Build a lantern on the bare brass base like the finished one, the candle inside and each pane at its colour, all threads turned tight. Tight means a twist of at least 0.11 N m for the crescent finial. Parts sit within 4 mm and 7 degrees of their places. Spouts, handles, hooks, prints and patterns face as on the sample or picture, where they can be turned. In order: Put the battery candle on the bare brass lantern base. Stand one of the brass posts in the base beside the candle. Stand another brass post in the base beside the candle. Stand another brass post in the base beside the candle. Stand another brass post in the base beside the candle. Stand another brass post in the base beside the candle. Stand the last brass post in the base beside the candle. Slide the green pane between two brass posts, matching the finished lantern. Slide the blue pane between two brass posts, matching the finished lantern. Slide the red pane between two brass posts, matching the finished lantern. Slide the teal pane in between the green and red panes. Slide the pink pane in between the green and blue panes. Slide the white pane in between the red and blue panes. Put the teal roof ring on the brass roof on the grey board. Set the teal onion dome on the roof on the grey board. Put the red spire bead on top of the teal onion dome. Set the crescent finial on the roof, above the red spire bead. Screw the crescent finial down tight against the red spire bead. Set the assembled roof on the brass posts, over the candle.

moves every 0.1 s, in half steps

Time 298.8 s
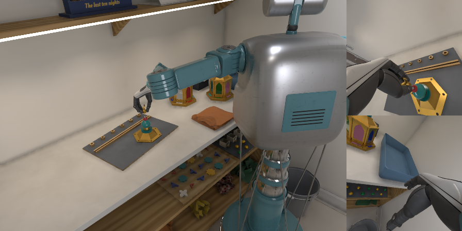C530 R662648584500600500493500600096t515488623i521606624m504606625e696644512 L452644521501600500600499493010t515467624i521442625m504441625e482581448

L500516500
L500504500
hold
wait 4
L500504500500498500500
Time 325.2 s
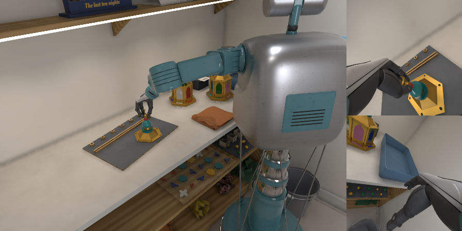C530 R662648584500600500493500600096t515488623i521606624m504606625e696644512 L453651521500600499583499444009t515466624i522442625m504442625e485573443

L502502498500590498500
L500502498502572498500
L498502500502542500500
L498502500502516500500
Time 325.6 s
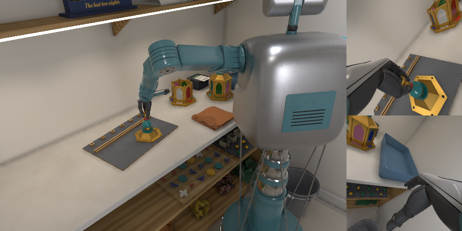C530 R662648584500600500493500600096t515488623i521606624m504606625e696644512 L453651521500600499552499415009t515466624i522442625m504442625e485558447

Le500500500
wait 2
Lt501487495i499509496m500504498
Lt500494498i499504498m500502499
L498500500t500501500i500499500m500499500
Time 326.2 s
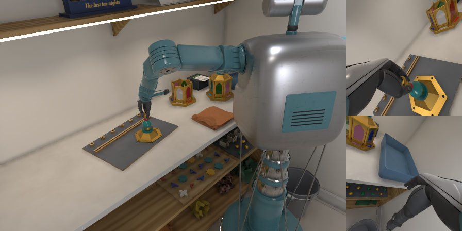C530 R662648584500600500493500600096t515488623i521606624m504606625e696644512 L453651521500600500551500414009t515466624i522442625m504442625e485558447

Lt500501500
Lt500501500i500498500m500498500
Lt500502500i500498500m500497500
Lt500504500i500495500m500495500
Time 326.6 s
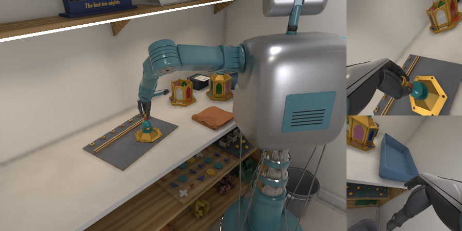C530 R662648584500600500493500600096t515488623i521606624m504606625e696644512 L453651521500600500551500414015t515469624i521440625m504439625e485558447

Lt500505500i500494500m500495500
Lt500503500
Lt500501500
L500500500500498500500
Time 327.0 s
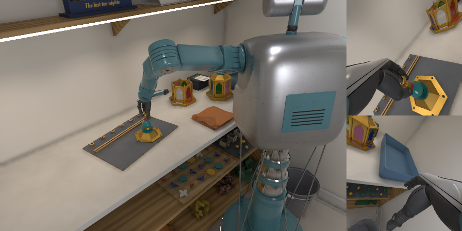C530 R662648584500600500493500600096t515488623i521606624m504606625e696644512 L453651521500600500551500414023t515473624i521434625m504435625e485558447

L502502500498472500500e505534480
L502502500498438500500m500499500
L500500502500416500500
L498498502500404500500
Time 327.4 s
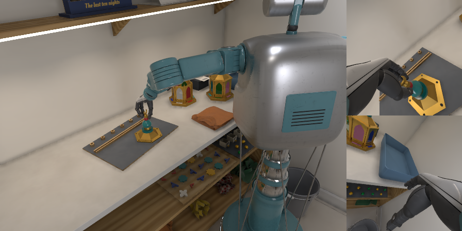C530 R662648583500600500493500600096t515488623i521606624m504606625e696644512 L453652521501600500585499447024t515473624i521434625m504434625e486570442

L498498502500398502500
L498500502500396502500
L498500500500398500500
L498502498498398500500e457526585
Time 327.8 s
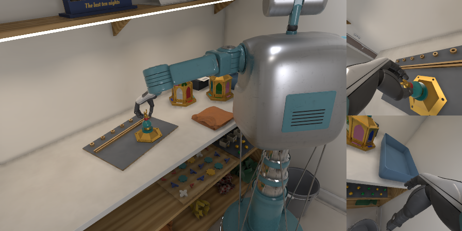C530 R662648584500600500493500600096t515488623i521606624m504606625e696644512 L453651521501600501598499520024t515473624i521434625m504434625e478579454

L500502498496396499500
L500500500496396499500
L502500500498406498500
L502500500498422500500
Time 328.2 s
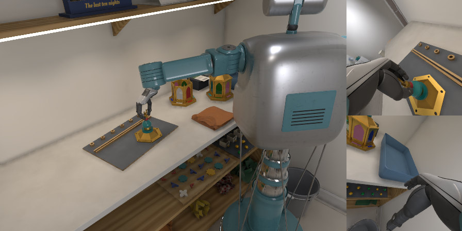C530 R662648584500600500493500600096t515488623i521606624m504606625e696644512 L453651521500600501560499580024t515473624i521434625m504434625e471581471

L500500498498444500500e493504535
L500500498500474500500
hold
L500500500500500500500
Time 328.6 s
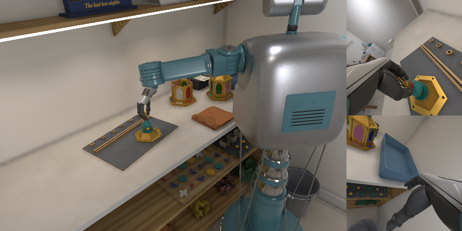C530 R662648584500600500493500600096t515488623i521606624m504606625e696644512 L453651521500600501544500590024t515473624i521434625m504434625e471582475

hold
hold
Lt500496500i500504500m500504500
hold
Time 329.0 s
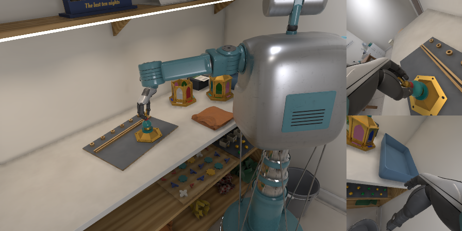C530 R662648584500600500493500600096t515488623i521606624m504606625e696644512 L453651521500600500544500590021t515471624i521436625m504436625e471581476

Lt500496500
L500502500t500497500i500504500m500504500
Lt500497500i500504500m500504500
Lt500497500i500504500m500504500
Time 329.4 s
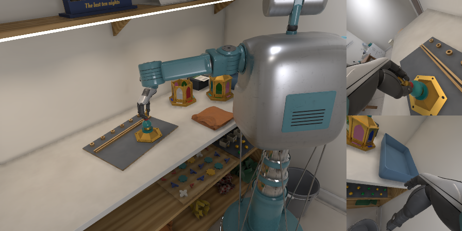C530 R662648584500600500493500600096t515488623i521606624m504606625e696644512 L453651521500600500544500590014t515468624i522439625m504440625e471581476

Lt500499500i500501500m500499500
Lt501494498i499503498m500500499
Lt501489497i499506498m501502499
Lt501488496i499507497
Li500508498m500504499
L500500498t501488496i500509497
L500500498500518500500
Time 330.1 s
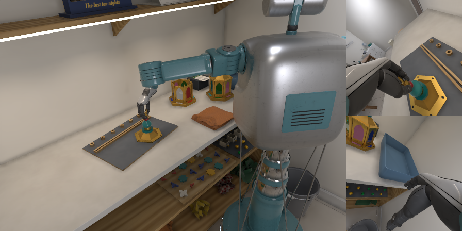C530 R662648584500600500493500600096t515488623i521606624m504606625e696644512 L453651521500600500544500590010t516466624i522441625m504441625e471581476

L500502500498558498500
L502502500498590498500
L502500500500602500500t500487495i499508497m501504498
L502500500502604500500t500485495i499509497m501504498e531496415
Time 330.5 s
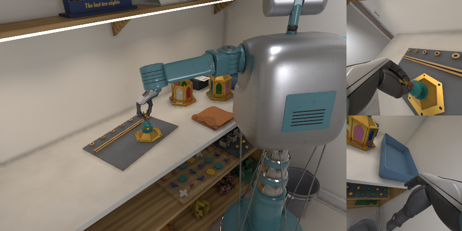C530 R662648584500600500493500600096t515488623i521606624m504606625e696644512 L453651521501600499590500543008t516465623i522442625m504442624e473581465

L502500500502602500500
L502500500500602500500
L502502500500604500500i498510496m500505498e547474417
L502502500502604500500
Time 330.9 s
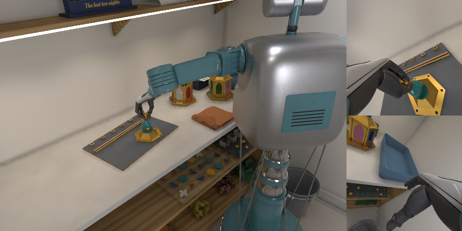C530 R662648584500600500493500600096t515488623i521606624m504606625e696644513 L453652521500600499597500477008t516464623i522441625m504441624e482577447

L502502498502602498500
L500500498500594498500
L500500498500578498500
L498500500502554500500
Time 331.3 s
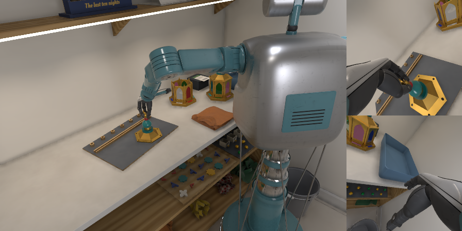C530 R662648584500600500493500600096t515488623i521606624m504606625e696644512 L454652520500600499556499417008t516464623i521441625m503442624e486562444

L498500502502526500500
L500500502
hold
Lt498486495
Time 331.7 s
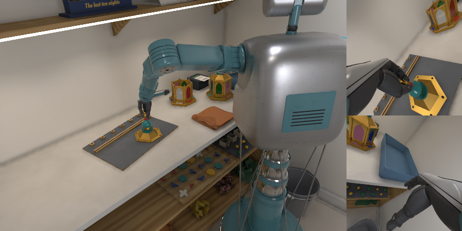C530 R662648584500600500493500600096t515488623i521606624m504606625e696644512 L454652521500600500551500414008t516465623i521441625m503442624e485558447

Lt499492497i500506498m501502499
Lt500499500i500501500m500501500
Lt500501500i500499500m500499500
Lt500501500i500498500m500498500
Lt500502500i500498500m500498500
Lt500502500i500497500m500497500
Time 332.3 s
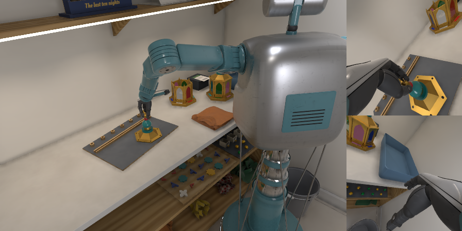C530 R662648584500600500493500600096t515488623i521606624m504606625e696644512 L454651521500600500551500414013t516467624i521439625m503440625e485558447

Lt500503500i500497500m500497500
Lt500502500
Lt500502500m500497500
Lt500502500i500499500
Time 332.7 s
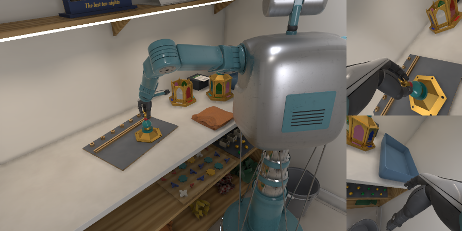C530 R662648584500600500493500600096t515488623i521606624m504606625e696644512 L454652521500600500551500414019t516470624i521436625m503436625e485558447

L500500500500484500500t499502500i500499500
L500502500498448500500m501499501e508560467
L500500500500420500500i500499501
L498498502500404502500t500501501
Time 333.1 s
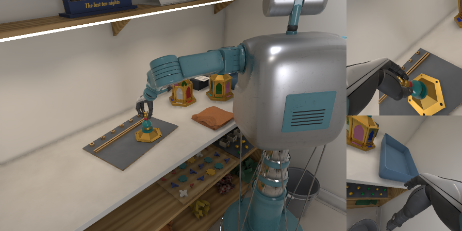C530 R662648584500600500493500600096t515488623i521606624m504606625e696644512 L454652521500600500582500443022t515471624i521435625m504435625e486568442

L498498502500398500500i500499500
L496498501500396500500
L498500500498396500500
L498500500498396500500e454526587
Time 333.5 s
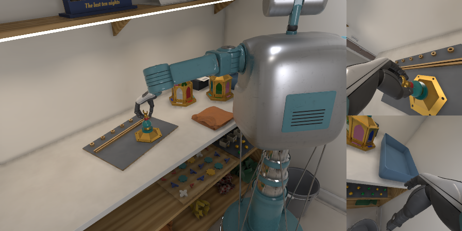C530 R662648584500600500493500600096t515488623i521606624m504606625e696644512 L453651521501600501599499516023t515472625i521434625m504435625e478578453

L498502500498396500500
L498500498496396499500
L500500498496400499500e477508580
L500500500498416500500
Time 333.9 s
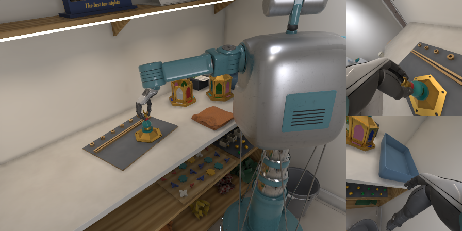C530 R662648584500600500493500600096t515488623i521606624m504606625e696644512 L453651521500600500561500579023t515472625i521434625m504435625e472581471

L500500500498436500500
L500500498498464500500
hold
hold
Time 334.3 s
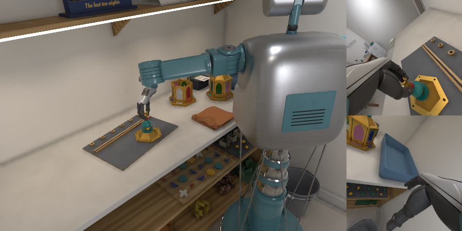C530 R662648584500600500493500600096t515488623i521606624m504606625e696644512 L453651521500600499542500591023t515472625i521434625m504435625e470581477

Lt500498500m500501500
Lt500494500i500504500m500505500
hold
Lt500494500m500506500
Lt500500499i500504500
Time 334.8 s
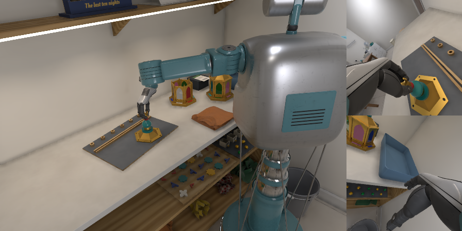C530 R662648584500600500493500600096t515488623i521606624m504606625e696644512 L453651521500600499542500591013t515467625i521438625m504440626e470581477

Lt500500499i500504500
Li500504500
Lt500490498i500502499m500502499
Lt501483496i500505498m500504498
Lt501484496
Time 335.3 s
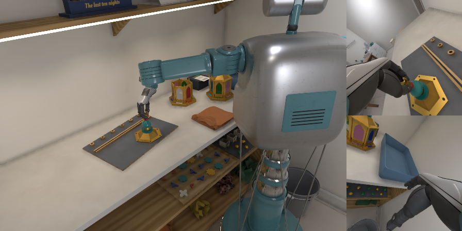C530 R662648584500600500493500600096t515488623i521606624m504606625e696644512 L453651521500600499542500591009t515465624i521440625m504442625e470581477

Lt501487496i500507498m500505498
hold
L500502500i499508497
L500502500502526500500
L500502500502568498500
L500502500502596498500t501488496e517504432
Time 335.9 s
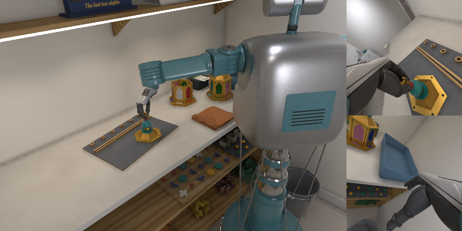C530 R662648584500600500493500600096t515488623i521606624m504606625e696644512 L453651521501600500562500578008t516464624i521440625m504442625e471581472

L502502502502604500500
L502502502502604500500t501486495i499509497m501505498
L502502502500604500500t501484494i499510496m501506497e538486410
L502502500500604500500t501483494i499511496
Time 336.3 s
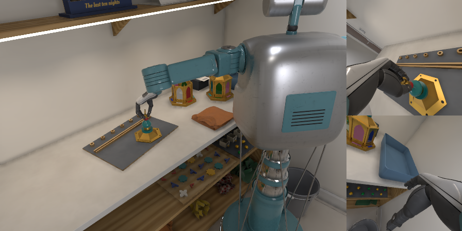C530 R662648584500600500493500600096t515488623i521606624m504606625e696644512 L453651521501600500599499513008t516464624i521440625m504442625e477579455

L502502500500604498500
L502502500500604498500
L502502498502604498500
L502502498502592500500
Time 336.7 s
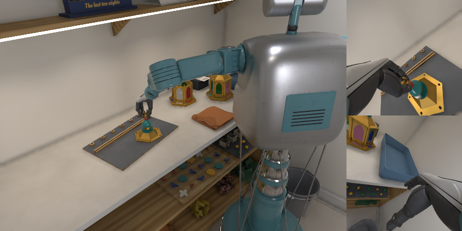C530 R662648584500600500493500600096t515488623i521606624m504606625e696644512 L453651521501600499585499447008t516464624i521440625m504442625e486569442

L500502498502574500500
L498502500500548500500
L498500502500522500500
hold
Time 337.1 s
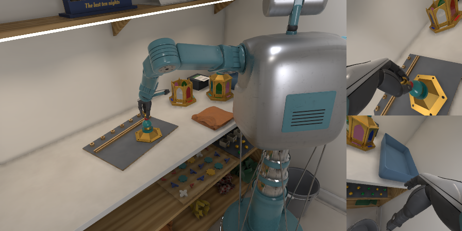C530 R662648584500600500493500600096t515488623i521606624m504606625e696644512 L453651521500600499551499414008t516464624i521440625m504443625e485557448

Lt500486495i500509497m500505498
Lt499489497i500507498m500504499
Lt500495498i500503499m500502499
Lt501500500i499500500m501500500
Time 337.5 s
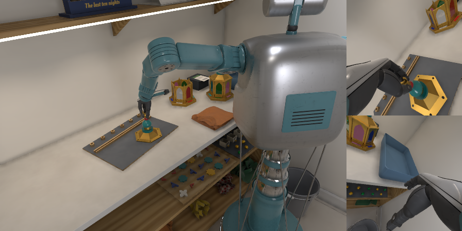C530 R662648584500600500493500600096t515488623i521606624m504606625e696644512 L453651521500600499551499414010t516466624i521439625m504442625e484557448

Lt500501500i499499500m500499500
Lt500501500i500498500m500498500
Lt500501500i500498500m500497500
Lt500503500i500497500m500496500
Lt499506500i500495500m500493500
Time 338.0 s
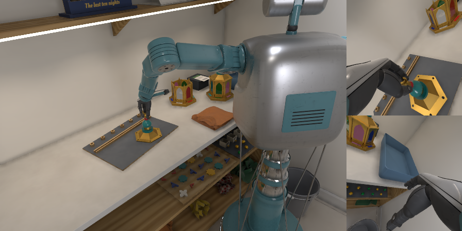C530 R662648584500600500493500600096t515488623i521606624m504606625e696644512 L453651521500600499551499414016t516468624i521436625m504438625e484557448

Lt499505500i500496500
Li500499500m500497500
hold
L502500500500478498500
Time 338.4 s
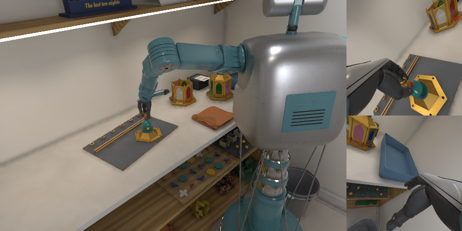C530 R662648584500600500493500600096t515488623i521606624m504606625e696644512 L453651521500600499552499415023t515472624i521434625m504434625e484557448

L502502500500444498500e511570461
L498500502500418500500
L498498502500406502500
L497498504500400502500
